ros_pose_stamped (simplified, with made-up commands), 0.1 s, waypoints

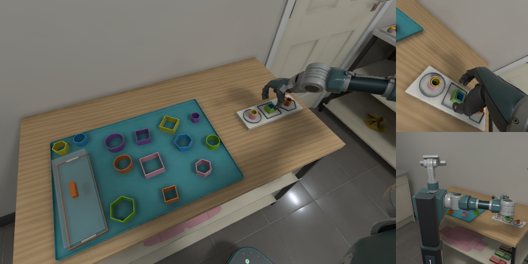R 431 -512 902, 0 0 -100, 90 -44 0, 53, tips 14 13 124, 23 80 125, 7 81 126, -10 41 63, -22 39 57. Base. Camera 289 151 1493, 36 -47 -80, -77 -64 3
pose: {position: {x: 0.4306, y: -0.5123, z: 0.9020}, orientation: {x: 0.848, y: 0.529, z: 0.000, w: 0.002}}
gripper: {position: 0.0526}
thumb: {thumb_x: 0.0145, thumb_y: 0.0132, thumb_z: 0.1244}
index: {index_x: 0.0234, index_y: 0.0804, index_z: 0.1255}
middle: {middle_x: 0.0067, middle_y: 0.0812, middle_z: 0.1258}
ring: {ring_x: -0.0104, ring_y: 0.0406, ring_z: 0.0632}
little: {little_x: -0.0217, little_y: 0.0394, little_z: 0.0573}
base: {forward: 0.0000, left: 0.0000, turn_left: 0.000}

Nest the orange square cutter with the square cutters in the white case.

pose: {position: {x: 0.4475, y: -0.4404, z: 0.9129}, orientation: {x: 0.847, y: 0.532, z: 0.000, w: 0.002}}
gripper: {position: 0.0524}
thumb: {thumb_x: 0.0144, thumb_y: 0.0130, thumb_z: 0.1244}
index: {index_x: 0.0234, index_y: 0.0806, index_z: 0.1255}
middle: {middle_x: 0.0066, middle_y: 0.0805, middle_z: 0.1257}
ring: {ring_x: -0.0104, ring_y: 0.0405, ring_z: 0.0646}
little: {little_x: -0.0216, little_y: 0.0393, little_z: 0.0587}
base: {forward: -0.0002, left: 0.0004, turn_left: 0.000}
